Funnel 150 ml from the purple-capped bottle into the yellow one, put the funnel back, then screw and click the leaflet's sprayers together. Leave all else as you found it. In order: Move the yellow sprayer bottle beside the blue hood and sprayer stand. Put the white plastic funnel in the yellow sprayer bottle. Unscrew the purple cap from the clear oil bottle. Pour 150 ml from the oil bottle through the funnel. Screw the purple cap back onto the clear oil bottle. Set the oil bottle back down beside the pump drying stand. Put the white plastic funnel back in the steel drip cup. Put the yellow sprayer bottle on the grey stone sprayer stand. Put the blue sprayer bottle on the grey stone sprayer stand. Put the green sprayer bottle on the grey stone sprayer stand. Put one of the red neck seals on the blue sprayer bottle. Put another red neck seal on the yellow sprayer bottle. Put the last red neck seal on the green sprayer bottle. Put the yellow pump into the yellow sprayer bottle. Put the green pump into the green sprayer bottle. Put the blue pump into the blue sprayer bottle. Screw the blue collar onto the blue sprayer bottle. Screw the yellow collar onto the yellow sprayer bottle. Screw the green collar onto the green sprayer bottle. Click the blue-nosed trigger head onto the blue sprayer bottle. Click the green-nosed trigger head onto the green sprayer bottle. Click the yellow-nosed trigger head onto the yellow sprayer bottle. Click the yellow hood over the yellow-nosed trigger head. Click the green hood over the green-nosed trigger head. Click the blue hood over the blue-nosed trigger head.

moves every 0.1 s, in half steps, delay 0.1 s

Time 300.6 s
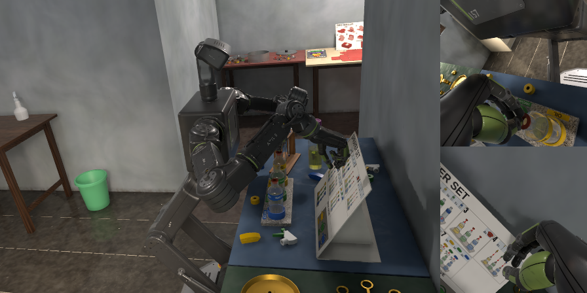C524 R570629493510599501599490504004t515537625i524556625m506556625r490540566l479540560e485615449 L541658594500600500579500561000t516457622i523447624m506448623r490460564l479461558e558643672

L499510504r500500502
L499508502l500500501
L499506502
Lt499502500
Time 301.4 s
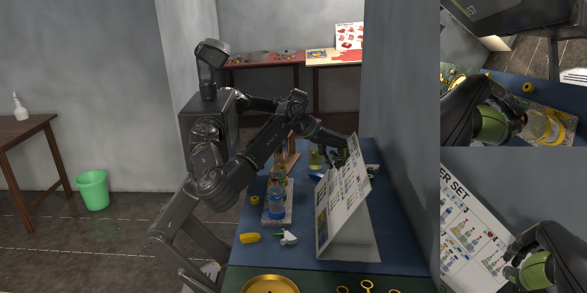C524 R570629493510599501599490504004t515537625i524556625m506556625r490540566l479540560e485615449 L542660594500600500579500561002t515461624i523445625m506444625r490460566l479461560e557644672

L499488502t499524500i501479500m500484501
L507470505499498502500m500486500
L522450510500494500500t500506500i500494500m500494500
L548440518500486500500t500498500i500501500
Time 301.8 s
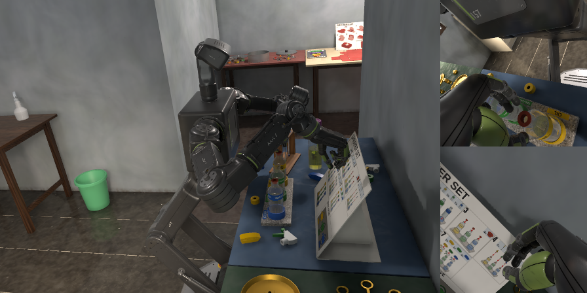C524 R570629493510599501599490504004t515537625i524556625m506556625r490540566l479540560e485615449 L543655595499600500579501562041t514483624i524425625m506429625r490460566l479461560e558642672

L577442526498480499500
L598452533498476499500t500497500
L610464537500478500500
L617478539501480498500
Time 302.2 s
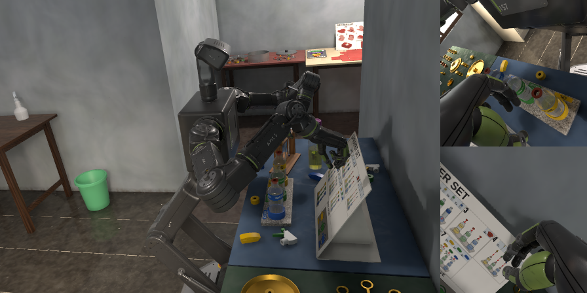C524 R570629493510599501599490504004t515537625i524556625m506556625r490540566l479540560e485615449 L561644600500600499568501573037t515479624i524427625m506428625r490460566l479461560e559635675

L619492538501482498500e507474500
L618504537501482498500e509462501
L613514536501484498500e509472494
L598536533501484498500e509492487
